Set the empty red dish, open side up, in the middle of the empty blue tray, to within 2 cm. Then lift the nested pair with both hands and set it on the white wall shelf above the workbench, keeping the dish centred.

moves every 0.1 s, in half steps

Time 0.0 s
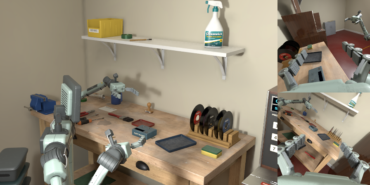C517 R491649568528510596593473476116e430715515 L487644715557513419418495442116e381678786

hold
R500494500 L500494500e500494500
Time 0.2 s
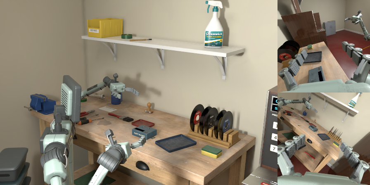C517 R491649568528510596593473476116e430715515 L487644715557513419418495442116e381678786

R500480500e500480500 L500480500e500480500
R500464500e500464500 L500464500e502466500
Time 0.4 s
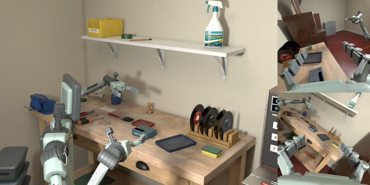C517 R491645568528510596593473476116e430713515 L487641715557513419418495442116e381676786

R500454500e500454498 L500454500e502458500
R500452500e500452498 L500454500e504460501
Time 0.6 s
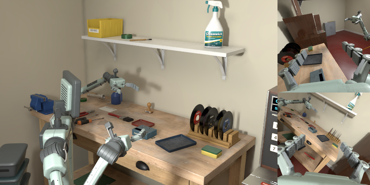C517 R491640568528510596593473476116e430708514 L487636715557513419418495442116e382671786

R500460500e500460500 L500460500e500460500
R500472500e499472504 L500470500e492460499
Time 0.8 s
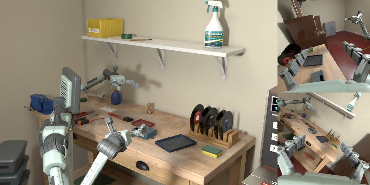C517 R491636568528510596593473476116e430703514 L487631715557513419418495442116e382667786

hold
hold
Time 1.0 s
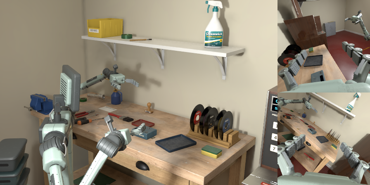C517 R491635568528510596593473476116e430702515 L487631715557513419418495442116e381664786

hold
hold
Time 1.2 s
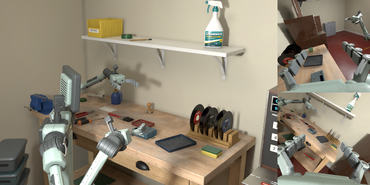C517 R491635568528510596593473476116e430702515 L487631715557513419418495442116e381664786

hold
L502498498501496504460
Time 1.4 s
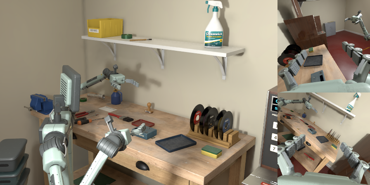C517 R491635568528510596593473476116e430702515 L487631715557513419419495442116e381664786

L506494497505490511460
L509492495506484517460
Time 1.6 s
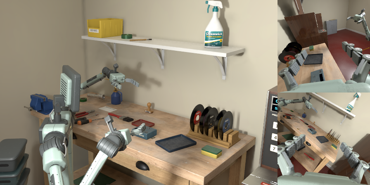C517 R491635568528510596593473476116e430702515 L488630714560518422422492438113e383664786

L511490493507480521500
L513492494509478523460
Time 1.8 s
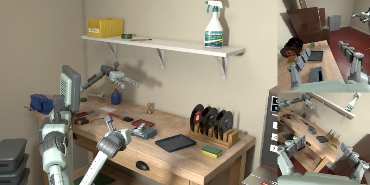C517 R491635568528510596593473476116e430702515 L489629713564526428428488432090e388666787

L516492498507474523460
L518492500507472523460
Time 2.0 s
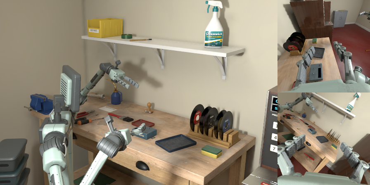C517 R491635568528510596593473476116e430702515 L491629713567532433434485426068e400670787

L516492500507472525462
L516496500507472525500
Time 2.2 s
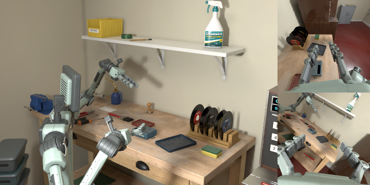C517 R491635568528510596593473476116e430702515 L493628713571542444447480418032e413671785

L516500502507474523500
L518504502507474523500
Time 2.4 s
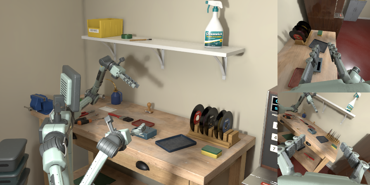C517 R491635568528510596593473476116e430702515 L495628714572550452457478412030e422668783

L518506504507472523500
L517510506509472523500
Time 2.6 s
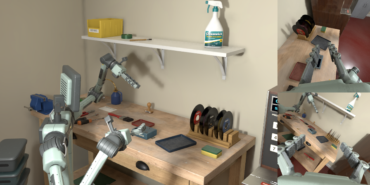C517 R491635568528510596593473476116e430702515 L496628714572556459466477409030e428664781

L517514510507472523500
L519518512507470521500e529466481
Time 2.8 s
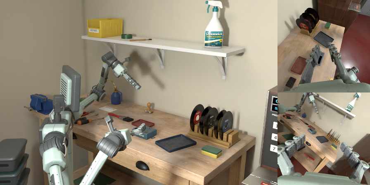C517 R491635568528510596593473476116e430702515 L499630715570565471482478404030e433660778

L518522514507470521500e512462487
L518528518508470519500e497462494
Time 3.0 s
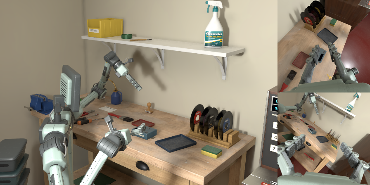C517 R491635568528510596593473476116e430702515 L501633717567572482495480402030e435656776

L521534525506470519500e490470499
L524544529506470517500e492478499
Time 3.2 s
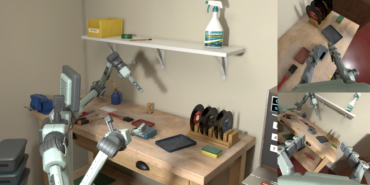C517 R491635568528510596593473476116e430702515 L503637720563577491508482402030e434652776

L526554536506468515500e490484501
L527566542504468513500e487496504
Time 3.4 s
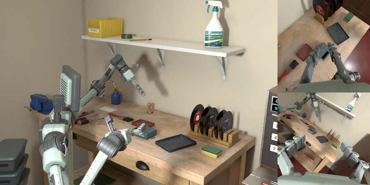C517 R491635568528510596593473476116e430702515 L506644724559580501521485403030e433651776

L528576550505468511500e489514509
L527586554505468509500
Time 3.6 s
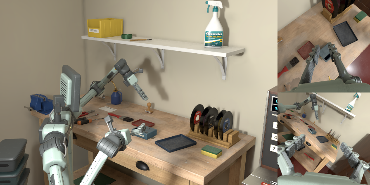C517 R491635568528510596593473476116e430702515 L509653730556583509534488407030e432652777

L527588554505470507500
L527586556505470505500
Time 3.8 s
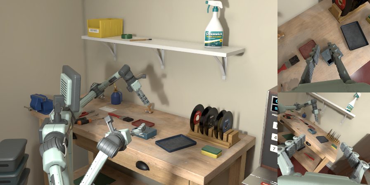C517 R491635568528510596593473476116e430702515 L512663737552584517545491411030e431656778

L525586556505470505500
L525588554505470505500
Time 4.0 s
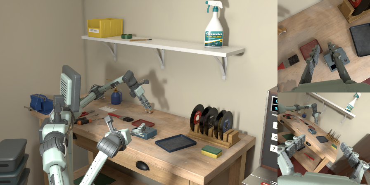C517 R491635568528510596593473476116e430702515 L515673743548584525555493417030e430659779

L524590549505470505500
L519586539505470505500
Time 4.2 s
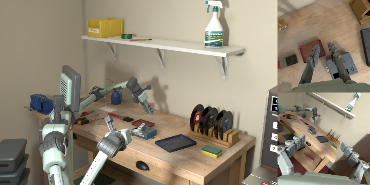C517 R491635568528510596593473476116e430702515 L518683748543585532564496424030e431662779

L513580526505470505500e515516496
L506562513503476504500e515508494
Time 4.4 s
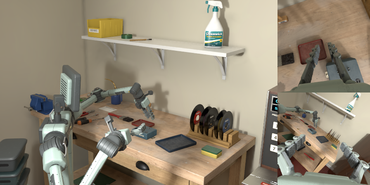C517 R491635568528510596593473476116e430702515 L519691750537585538573499431030e432664779

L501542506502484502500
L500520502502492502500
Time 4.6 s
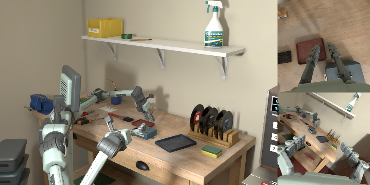C517 R491635568528510596593473476116e430702515 L519695751535585540576499434030e434665778

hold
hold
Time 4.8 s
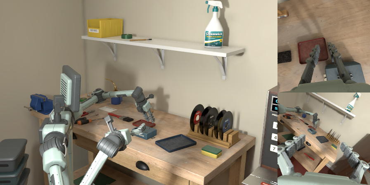C517 R491635568528510596593473476116e430702515 L519695751534585541576500435030e434665778

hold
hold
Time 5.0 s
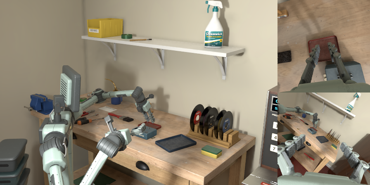C517 R491635568528510596593473476116e430702515 L519695751534585540576500435030e434665778

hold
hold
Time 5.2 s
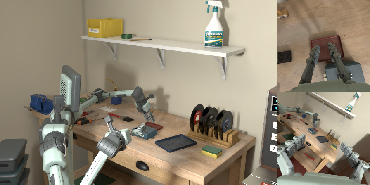C517 R491635568528510596593473476116e430702515 L519695751534585540576500435030e434665778

hold
L509500491
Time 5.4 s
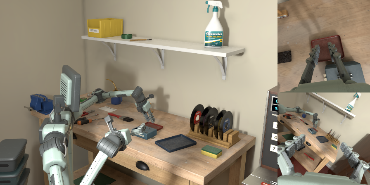C517 R491635568528510596593473476116e430702515 L519695751534585540576500435030e434665778

L518500482
L525502475
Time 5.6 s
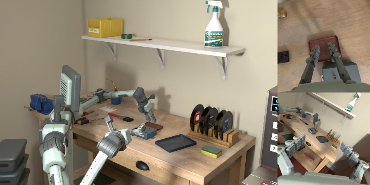C517 R491635568528510596593473476116e430702515 L521695749534585540576500435030e437665777

L530502470500502500500
L534504468
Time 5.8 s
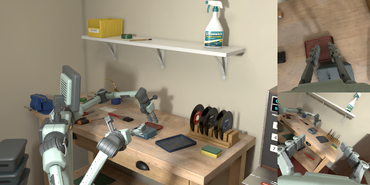C517 R491635568528510596593473476116e430702515 L525695745534585540576500435030e441664775

L532506470
L521516480500502498500
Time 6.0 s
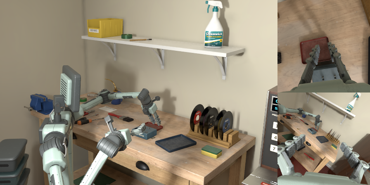C517 R491635568528510596593473476116e430702515 L529696742534585540575501434030e445664772

L509524491
L502524498
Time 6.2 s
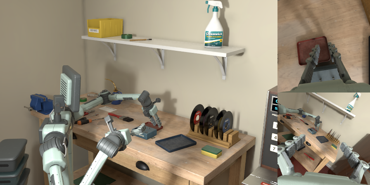C517 R491635568528510596593473476116e430702515 L529699741535585540575500434030e445665772

L500520498
L500516500
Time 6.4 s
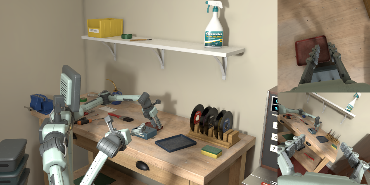C517 R491635568528510596593473476116e430702515 L529701741535585540575500434030e445666772

L500514500
hold
